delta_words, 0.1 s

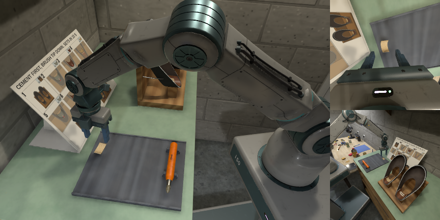R -202 581 512, 2 100 0, 96 -2 -28, 60. Camera 665, 3 66 75, 100 -4 0

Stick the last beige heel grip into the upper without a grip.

R left 1 down 4 near 1 ccw 2 tipleft 1
